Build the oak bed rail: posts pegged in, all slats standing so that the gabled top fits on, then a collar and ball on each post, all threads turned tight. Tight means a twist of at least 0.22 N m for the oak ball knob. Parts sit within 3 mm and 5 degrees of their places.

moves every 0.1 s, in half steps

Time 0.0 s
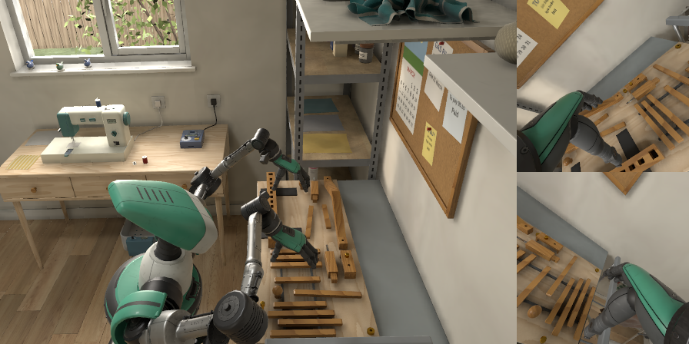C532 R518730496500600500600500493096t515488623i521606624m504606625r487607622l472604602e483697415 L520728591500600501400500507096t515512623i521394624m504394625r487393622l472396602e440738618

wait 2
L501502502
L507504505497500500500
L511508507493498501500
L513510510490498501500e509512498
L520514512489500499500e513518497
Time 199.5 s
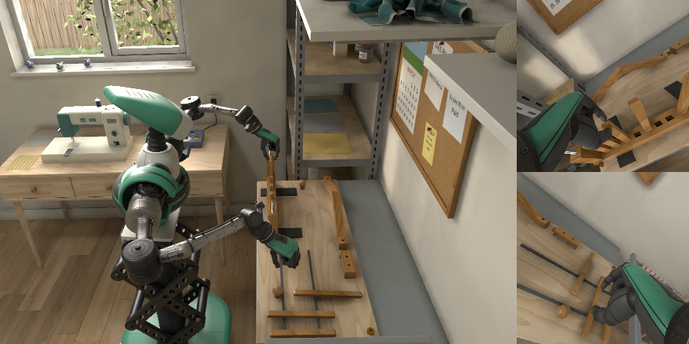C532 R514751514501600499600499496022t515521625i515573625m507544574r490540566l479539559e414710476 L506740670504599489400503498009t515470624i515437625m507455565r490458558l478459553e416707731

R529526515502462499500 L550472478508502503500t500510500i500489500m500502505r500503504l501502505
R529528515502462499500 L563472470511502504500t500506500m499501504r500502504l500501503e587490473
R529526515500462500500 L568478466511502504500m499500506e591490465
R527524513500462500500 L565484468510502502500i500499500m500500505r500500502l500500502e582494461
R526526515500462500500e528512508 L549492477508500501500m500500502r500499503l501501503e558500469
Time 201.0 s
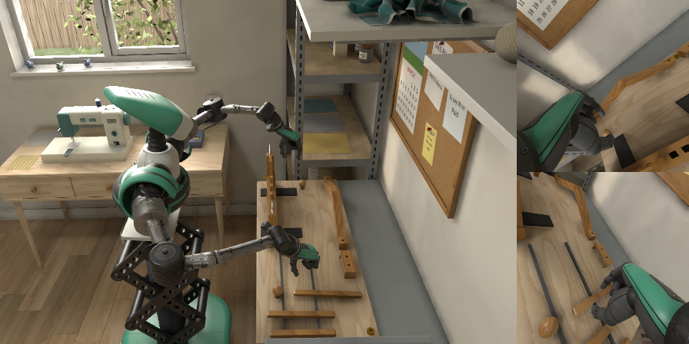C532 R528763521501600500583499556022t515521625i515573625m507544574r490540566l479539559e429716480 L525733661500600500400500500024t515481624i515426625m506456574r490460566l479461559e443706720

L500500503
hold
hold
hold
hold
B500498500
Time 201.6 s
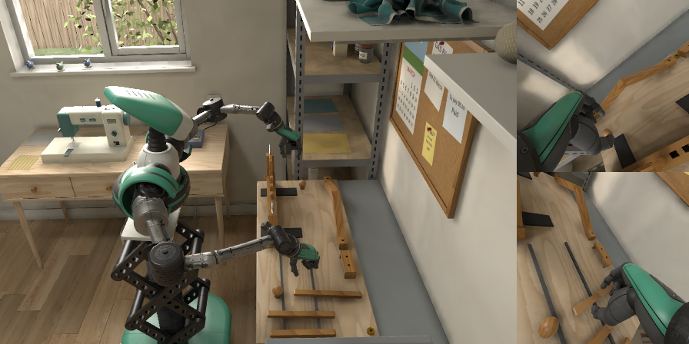C532 R528763521501600500583499556022t515521625i515573625m507544574r490540566l479539559e429716480 L525733662500600500400500500024t515481624i515426625m506456574r490460566l479461559e442706720

B500490500
L500498500 B500477500
B501464501
B501455501
B501450501
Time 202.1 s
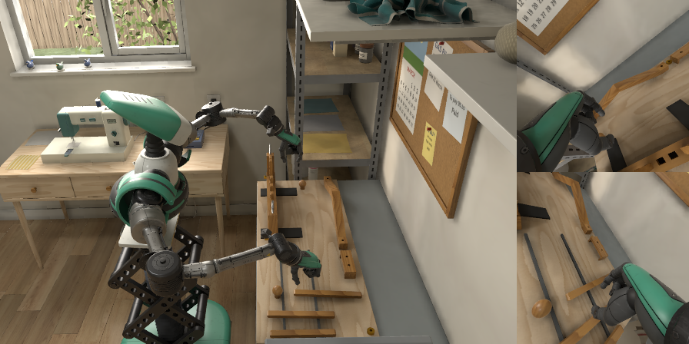C532 R528763508501600499583499556022t515521625i515573625m507544574r490540566l479539559e430716466 L526733649500600499400500500024t515481624i515426625m506456574r490460566l479461559e442706706

B501449501
B501453501
B501460500
B501470500
R500498506 B500483500
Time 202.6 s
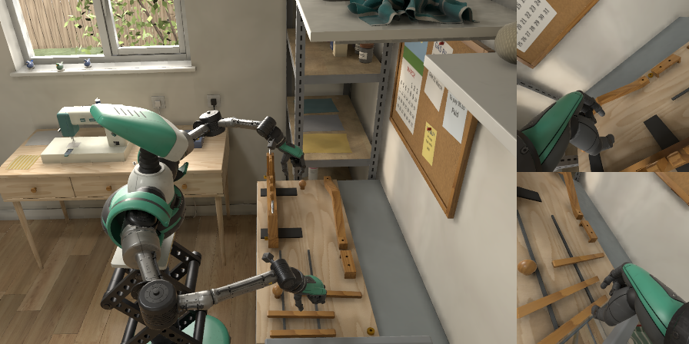C532 R529763483501600500583499556022t515521625i515573625m507544574r490540566l479539559e430716443 L526732624500600500400500500024t515481624i515426625m506456574r490460566l479461559e443706683

hold
hold
hold
hold
hold
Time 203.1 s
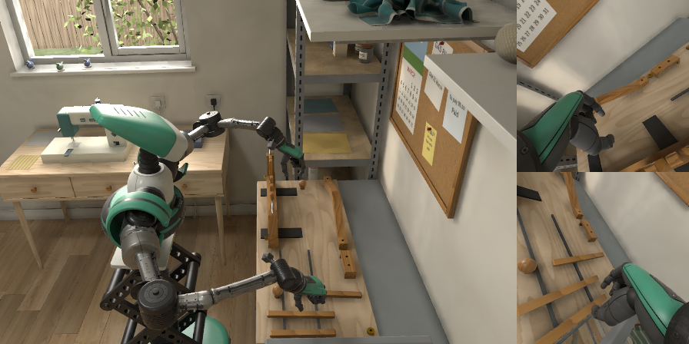C532 R529763484501600499583499556022t515521625i515573625m507544574r490540566l479539559e430716442 L526733625500600499400500500024t515481624i515426625m506456574r490460566l479461559e443706682

hold
hold
hold
hold
L500500500
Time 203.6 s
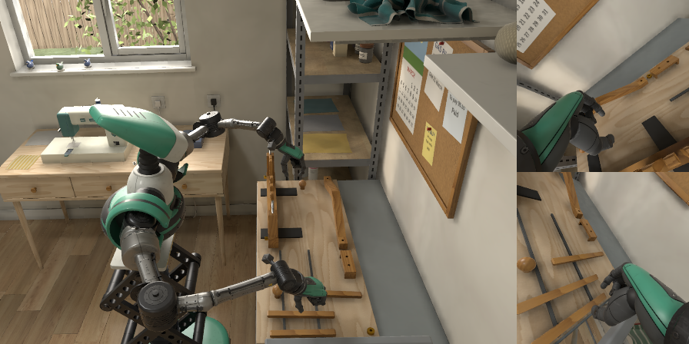C532 R529763483501600500583499556022t515521625i515573625m507544574r490540566l479539559e430716442 L526733624500600500400500500024t515481624i515426625m506456574r490460566l479461559e443706682

L499498498
R499498498
R500496500e502510499 L500496500e504510499
Re502518499 Le507518499
Re502524496 Le510524499
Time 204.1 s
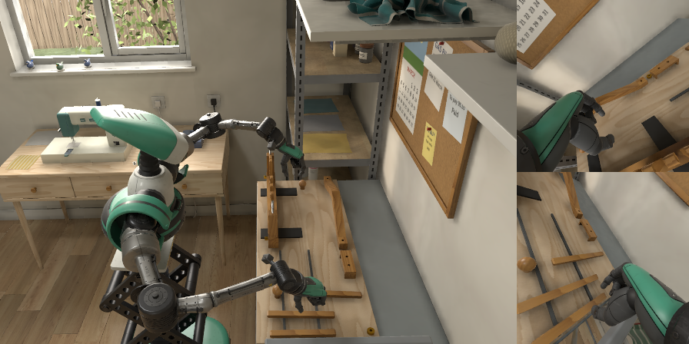C532 R528763483501600500583499556022t515521625i515573625m507544574r490540566l479539559e430718442 L526733624499600500400499500024t515481624i515426625m506456574r490460566l479461559e443708682

Re502524496 Le510522499
Re505532496 Le513530500
R500492500e505532496 L500492500e514530498
Re505536496 Le516534497
Re506534498 Le516530497
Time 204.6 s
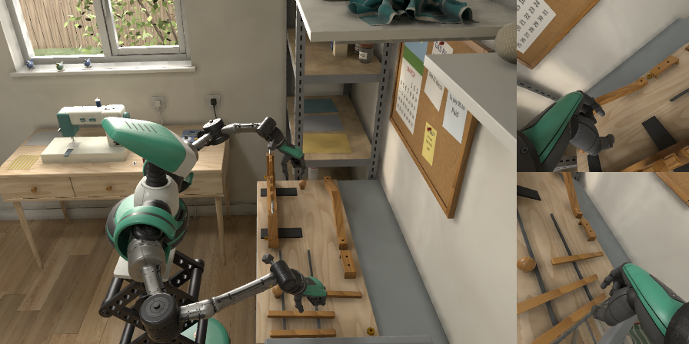C532 R529763483502600500583499556022t515521625i515573625m507544574r490540566l479539559e431726441 L526732624500600500400500500024t515481624i515426625m506456574r490460566l479461559e447715681

Re509532498 Le516528497
Re509536498 Le517532496
Re509534498 L500500500e517530496
R502500499e509532498 Le517528496
Re512532498 Le517528496
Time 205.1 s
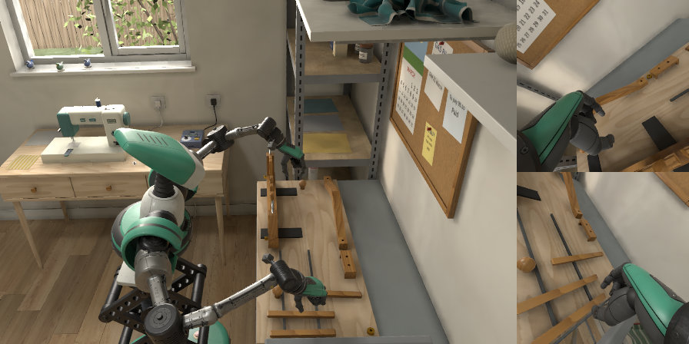C532 R529763483502600500583499556022t515521625i515573625m507544574r490540566l479539559e433735440 L526733624499600499400499500024t515481624i515426625m506456574r490460566l479461559e451723680

Re510526499 L500498500
R501500502 L500500500
Re503508500 Le506506498
hold
hold
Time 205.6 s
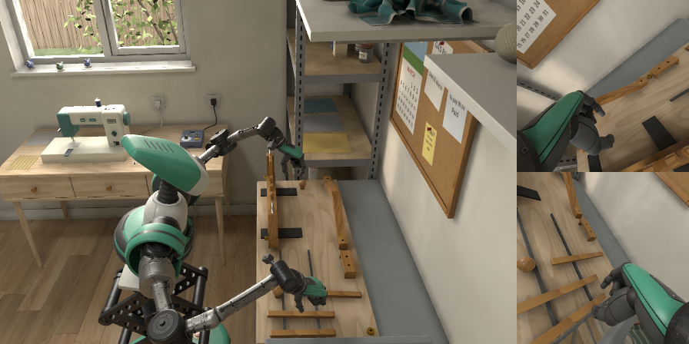C532 R529763483501600500583499556022t515521625i515573625m507544574r490540566l479539559e435740440 L526733624499600500400499500024t515481624i515426625m506456574r490460566l479461559e454727680

hold
hold
L500502500
R500502500500498500500
R504504502500494500500
R507506505500490500500
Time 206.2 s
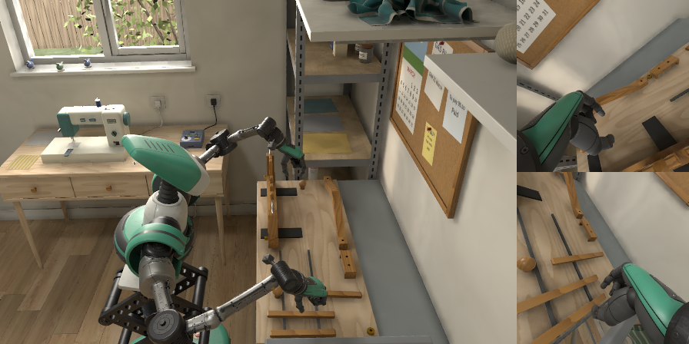C532 R529763483502600500582499558022t515521625i515573625m507544574r490540566l479539559e435740440 L526732624500600500400500500024t515481624i515426625m506456574r490460566l479461559e454727680

R512510508500482500500
R519516513500474500500
R526520515500466500500
R527522516500462500500
R528522518500462500500
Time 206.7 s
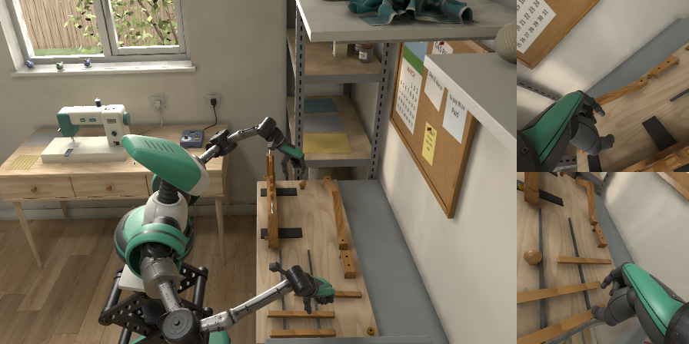C532 R535768486502600500565499576022t515521625i515573625m507544574r490540566l479539559e444743444 L526733624500600500400500500024t515481624i515426625m506456574r490460566l479461559e454727680

R528522518500462500500
R527522516500462500500
R527522516500462500500
R528522518500462500500
R528522518500462500500
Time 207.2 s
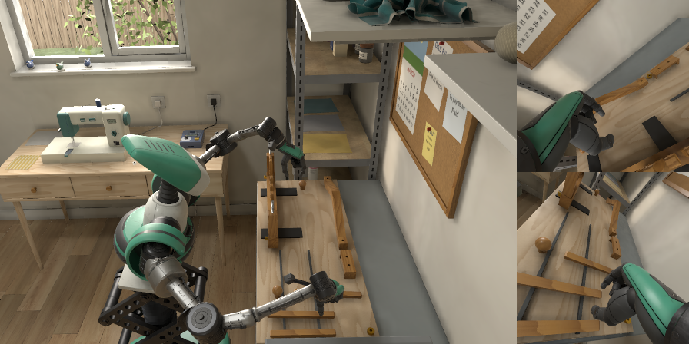C532 R542774491501600501534499594022t515521625i515573625m507544574r490540566l479539559e458746453 L526733624500600500400500500024t515481624i515426625m506456574r490460566l479461559e454727680

R528524518499462498500
R524524516499466498500
R519524513500474500500
R513522510500482500500
R507516505499488498500
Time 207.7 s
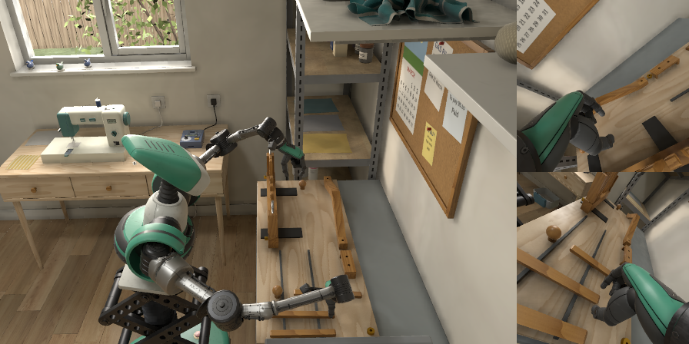C532 R549780494501600501507499600022t515521625i515573625m507544574r490540566l479539559e469747465 L526733624500600500400500500024t515481624i515426625m506456574r490460566l479461559e454727680

R504512502
hold
hold
hold
hold
hold
